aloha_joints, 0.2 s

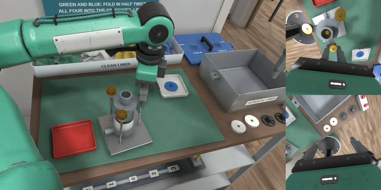R joints 107 44 -87 100 -75 102 -122, 571 -221 259, 0 0 -100, 0 -100 0, 110. L joints 95 48 -81 120 99 -98 -17, 486 193 177, 0 -1 -100, 100 2 0, 23. Torso joints 590. Base. Camera 77 190 591, 70 1 -72, 13 -98 12
[1.651, 0.846, -1.416, 2.087, 1.720, -1.718, -0.294, 0.21, 1.866, 0.774, -1.522, 1.750, -1.316, 1.780, -2.133, 1.00, 0.590, 0.000, 0.000, 0.000]

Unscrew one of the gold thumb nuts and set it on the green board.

[1.675, 0.848, -1.443, 2.084, 1.737, -1.705, 0.181, 0.12, 1.865, 0.775, -1.523, 1.752, -1.316, 1.779, -2.132, 1.00, 0.591, 0.000, 0.000, 0.000]
